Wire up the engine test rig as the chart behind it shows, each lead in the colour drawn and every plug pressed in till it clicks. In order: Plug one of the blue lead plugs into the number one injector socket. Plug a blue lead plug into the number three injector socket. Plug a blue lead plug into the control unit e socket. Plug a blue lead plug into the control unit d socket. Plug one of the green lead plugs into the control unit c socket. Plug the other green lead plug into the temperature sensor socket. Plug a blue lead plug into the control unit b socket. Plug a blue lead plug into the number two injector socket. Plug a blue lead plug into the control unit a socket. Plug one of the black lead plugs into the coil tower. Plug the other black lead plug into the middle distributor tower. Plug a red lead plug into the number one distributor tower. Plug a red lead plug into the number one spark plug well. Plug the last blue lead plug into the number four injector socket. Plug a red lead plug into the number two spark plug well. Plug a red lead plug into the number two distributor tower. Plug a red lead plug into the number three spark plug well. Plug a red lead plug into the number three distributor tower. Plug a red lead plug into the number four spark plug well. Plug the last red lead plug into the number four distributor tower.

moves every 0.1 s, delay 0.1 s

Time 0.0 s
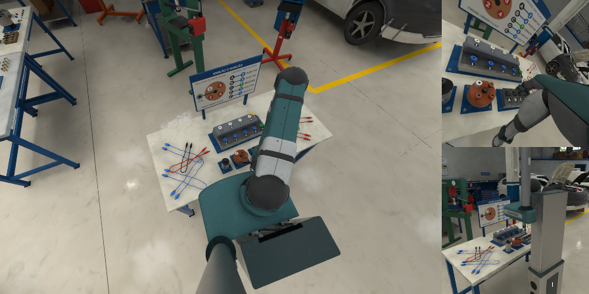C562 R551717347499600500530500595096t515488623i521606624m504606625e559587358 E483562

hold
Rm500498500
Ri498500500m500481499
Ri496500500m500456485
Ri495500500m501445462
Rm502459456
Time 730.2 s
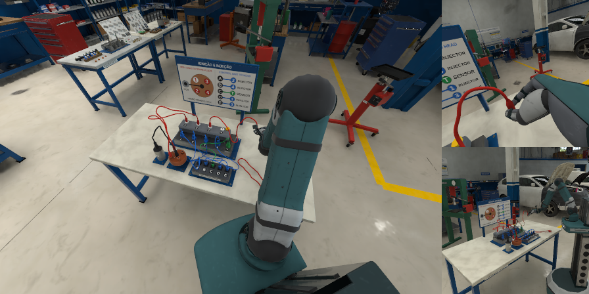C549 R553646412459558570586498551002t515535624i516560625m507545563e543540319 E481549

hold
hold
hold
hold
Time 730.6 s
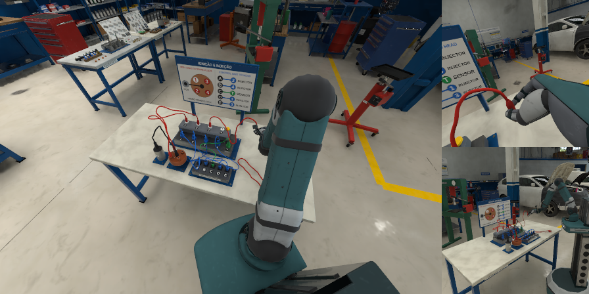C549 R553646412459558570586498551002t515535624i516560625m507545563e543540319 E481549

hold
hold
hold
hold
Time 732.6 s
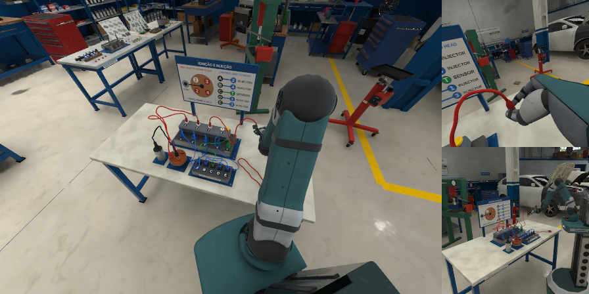C549 R553646412459558570586498551002t515535624i516560625m507545563e543540319 E481549

hold
Rt503512497
hold
hold
hold
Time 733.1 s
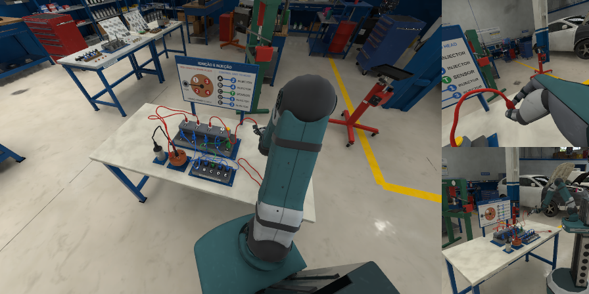C549 R553646412459558570586498551002t515535624i516560625m507545563e543540319 E481549

hold
hold
hold
hold
hold
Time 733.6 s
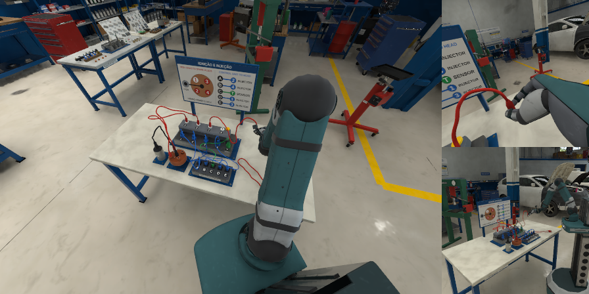C549 R553646412459558570586498551002t515535625i516560625m507545563e543540319 E481549

hold
hold
hold
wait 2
R488483497502498501500
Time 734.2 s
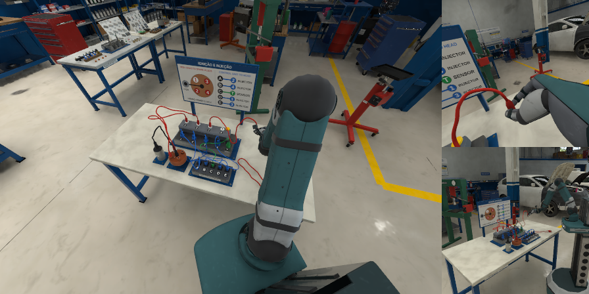C549 R553646412459558570586498551002t515535625i516560625m507545563e543540319 E481549

R475465493503496501500
R467455490503494501500
R465456490503494502500t502514495i501488496
R462461492503493502500t502516494i502485495
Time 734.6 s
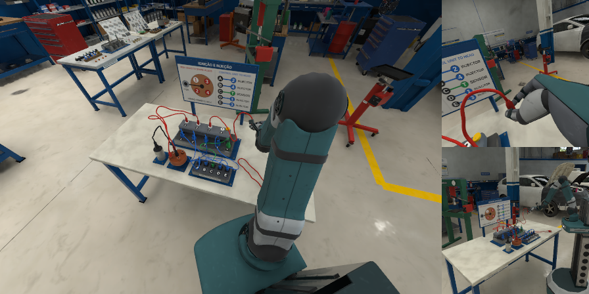C549 R544632409454555570583497556002t515535625i516560625m507545563e539535309 E481549

R457466492503491502500t503519493i503483494
R451475492502490501500t503520492i503481493
R447484494501488501500t503522491i504478492
R444492495500488501500t504524490i505476490
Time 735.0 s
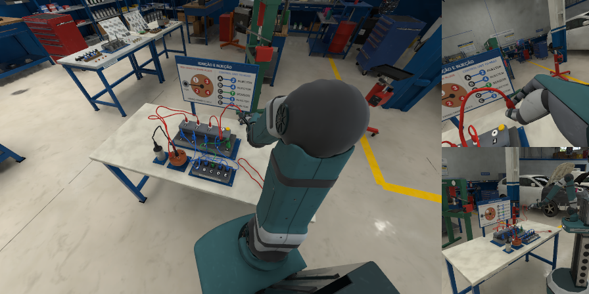C549 R526620406445552566575497566002t515536624i515561625m507545563e534530294 E481549

R443497495500487501500
R442501495500487500500
R442504495500487500500t503524490
R443508496500487500500
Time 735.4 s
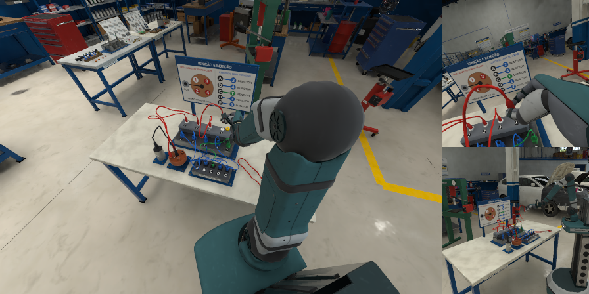C549 R501619403433551554561497579001t516536624i515560625m507545563e530530293 E481549

R443514497500488501500
R446521498500489501500
R449528499500489500500
R451532499500490500500
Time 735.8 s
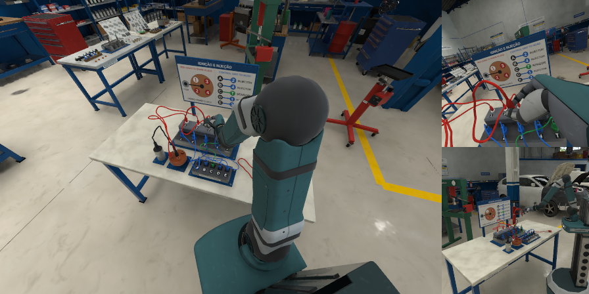C549 R480627402426551543548497588001t516536624i515560625m507545563e524533303 E481549

R453534500500491501500
R454536500500491501500
R455537500500492500500
R458539500500492500500
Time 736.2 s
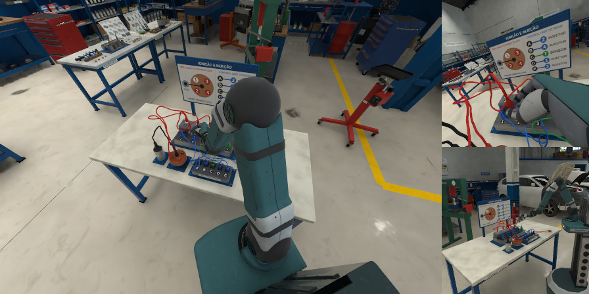C549 R463639402421551534538497592001t516536624i515560625m507545563e516539314 E481549

R463542499501493500500
R471543499501495500500
R480541500500497500500
R487533500500498501500
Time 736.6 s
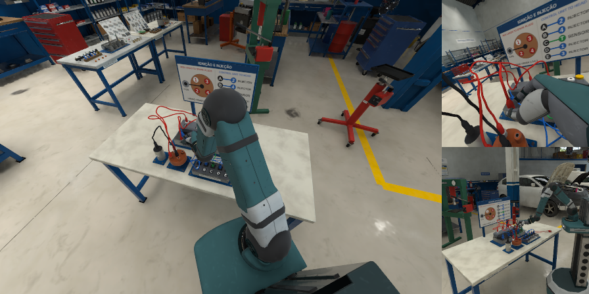C549 R450655401419551528530497595001t516536624i515560625m507545563e505550326 E481549

R492525500t502521492i504478492
R496513500500499500500t501514495i503485495
R499504500t500511496i501488496
Ri501488496
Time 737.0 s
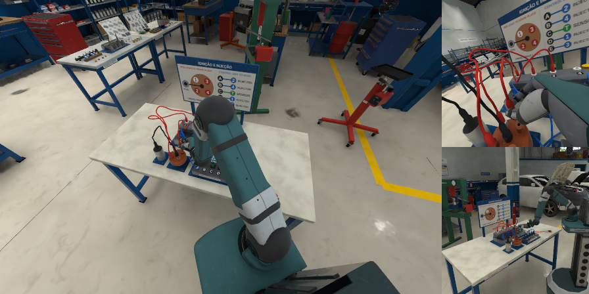C549 R446664402418551526529497596002t516536624i517561626m507545563e500559333 E481549

hold
hold
hold
hold
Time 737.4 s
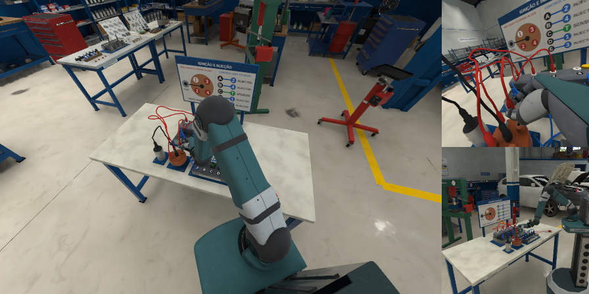C549 R446664401418551526529497596002t515536624i516561626m507545563e499559333 E481549

R501500501500500500500
hold
hold
hold
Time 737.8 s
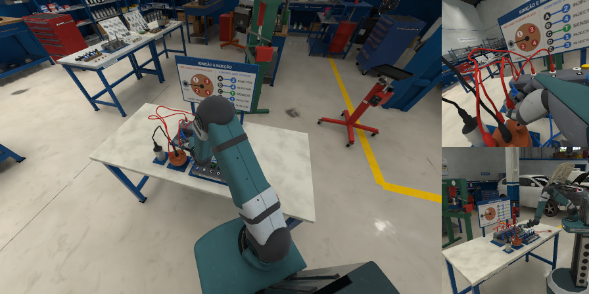C549 R447664402418551526529497596002t515536624i516561626m507545563e500559333 E481549

hold
hold
hold
hold
hold
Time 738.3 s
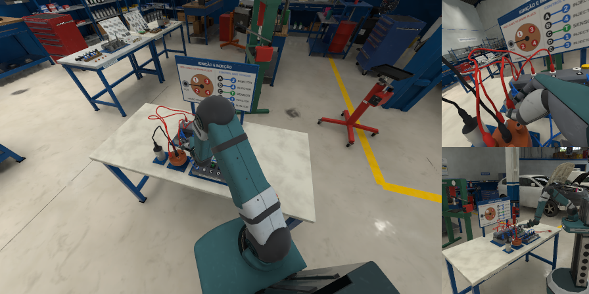C549 R447664402418551526529497596002t515536624i516561626m507545563e500559333 E481549

hold
hold
hold
hold
hold
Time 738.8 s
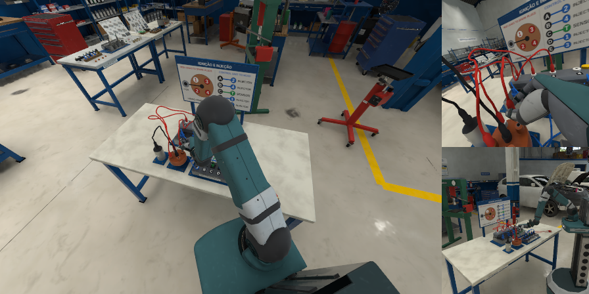C549 R447664402418551526529497596002t515536624i516561626m507545563e500559333 E481549

hold
hold
hold
hold
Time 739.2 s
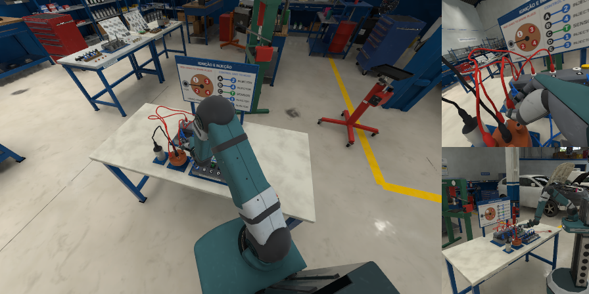C549 R447664402418551526529497596002t515536624i516561626m507545563e500559333 E481549

hold
hold
hold
hold
hold
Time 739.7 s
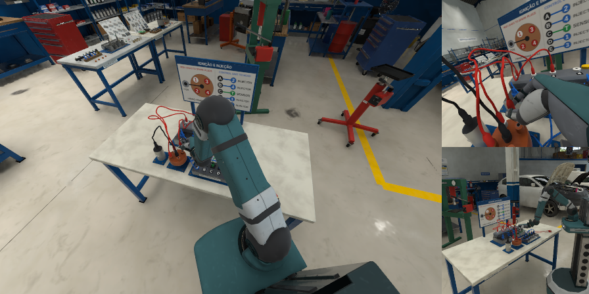C549 R447664402418551526529497596002t515536624i516561626m507545563e500559333 E481549

hold
hold
hold
hold
hold
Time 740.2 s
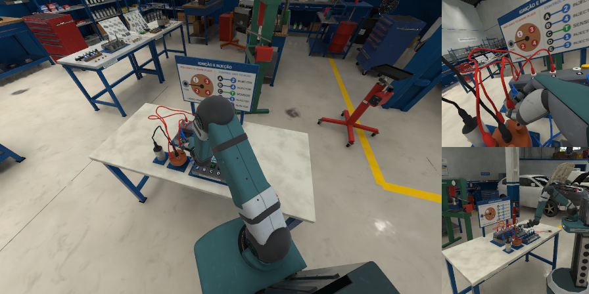C549 R447664402418551526529497596002t515536624i516561626m507545563e500559333 E481549

hold
hold
hold
hold
hold
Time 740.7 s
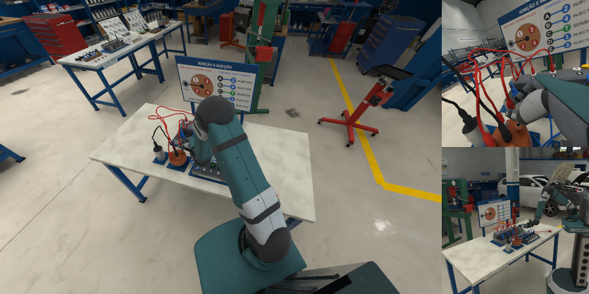C549 R447664402418551526529497596002t515536624i516561626m507545563e500559333 E481549

hold
hold
hold
hold
hold
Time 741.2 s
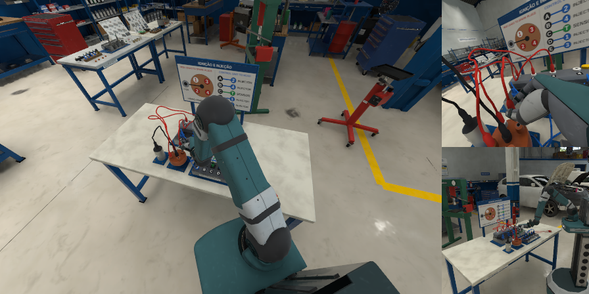C549 R447664402418551526529497596002t515536624i516561626m507545563e500559333 E481549

hold
hold
Rt501511497i502487496
hold
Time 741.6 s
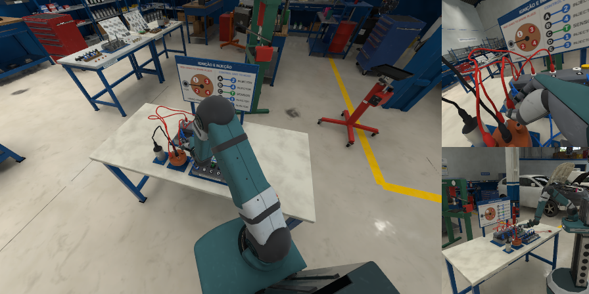C549 R447664402418551526529497596002t515536624i516561626m507545563e500559333 E481549

hold
hold
hold
hold
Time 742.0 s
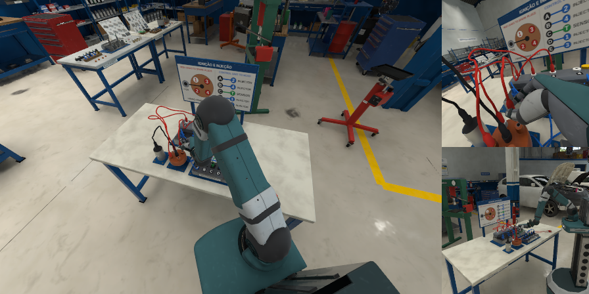C549 R447664402418551526529497596002t515536624i516561626m507545563e500559333 E481549

hold
hold
hold
hold
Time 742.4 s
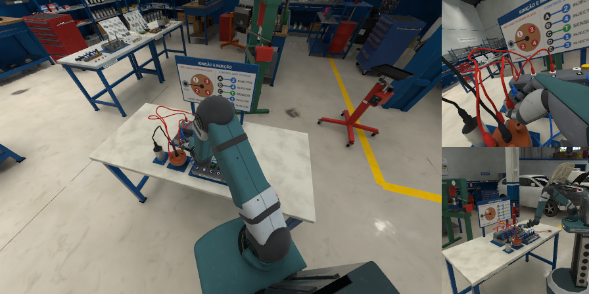C549 R447664402418551526529497596002t515536624i516561626m507545563e500559333 E481549

hold
hold
hold
hold
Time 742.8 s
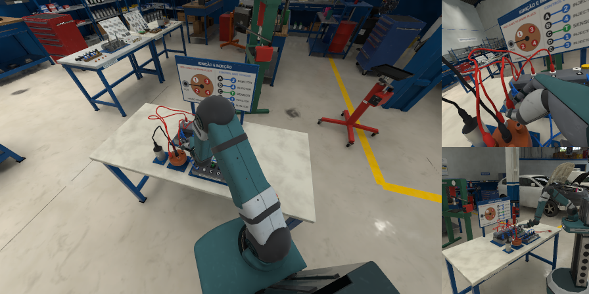C549 R447664402418551526529497596002t515535624i516561626m507545563e500559333 E481549

hold
hold
hold
hold
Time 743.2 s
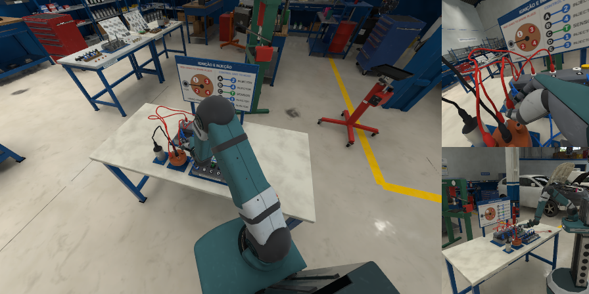C549 R447664402418551526529497596002t515535624i516561626m507545563e500559333 E481549

hold
hold
hold
hold
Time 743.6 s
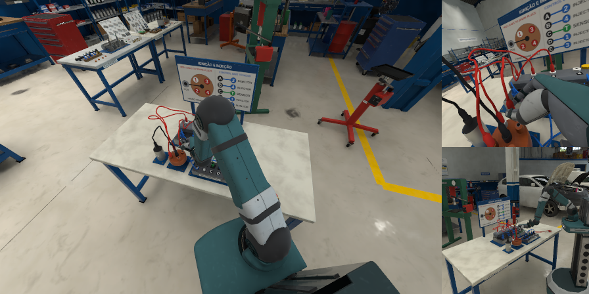C549 R447664402418551526529497596002t515535624i516561626m507545563e500559333 E481549

hold
hold
hold
hold
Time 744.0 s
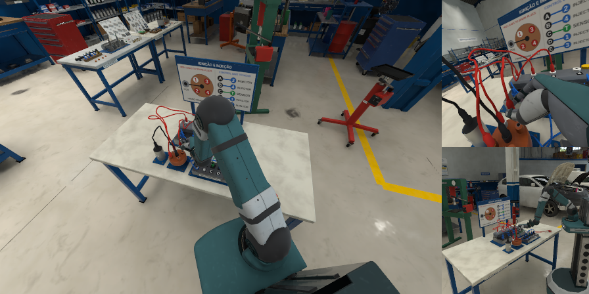C549 R447664402418551526529497596002t515535624i516561626m507545563e500559333 E481549

hold
hold
hold
hold
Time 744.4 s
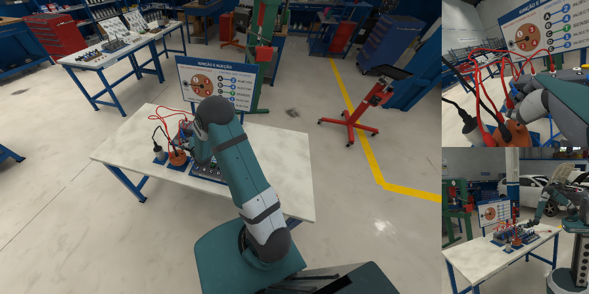C549 R447664402418551526529497596002t515535624i516561626m507545563e500559333 E481549

hold
hold
R500510500
R500519499
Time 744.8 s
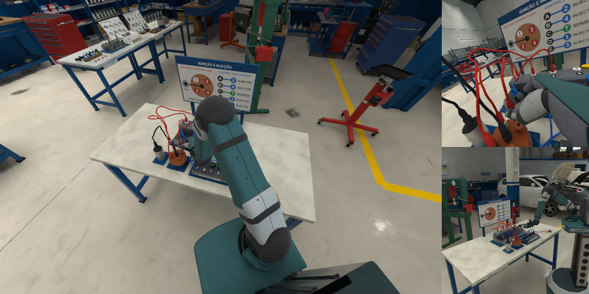C549 R447664402418551526529497596002t515535624i516561626m507545563e500559333 E481549

R500518499
R501510500
R501505500
R501504500
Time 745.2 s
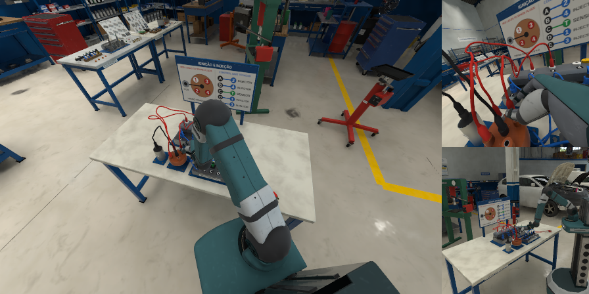C549 R447670402418551526529497596002t515535624i516561626m507545563e498563336 E481549

R500504500
R500505500
R500505500
R500505500
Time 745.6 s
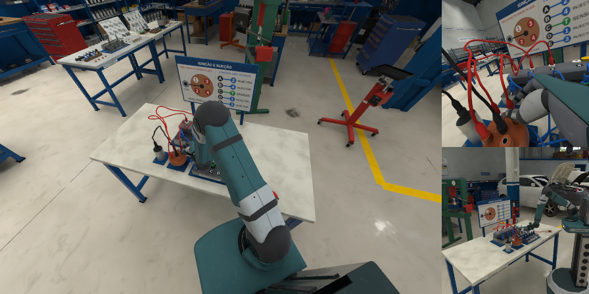C549 R447672402418551526529497596002t515536624i516561626m507545563e497565337 E481549

hold
Rt501512496i502486495
Rt501515495i502484494
Rt501517494i502482493
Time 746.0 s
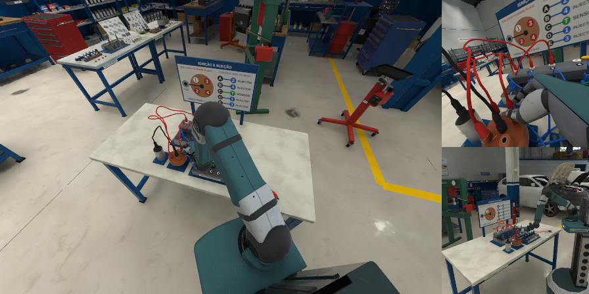C549 R447673402418551527529497596002t516536624i516560626m507545563e497566337 E481549

R500501500500500499500t502519493i503480493
R499500500499498494500t501518493i503481493
R498499500498496489500t501516494i503483494
R498498500497495487500t501512496i502487495
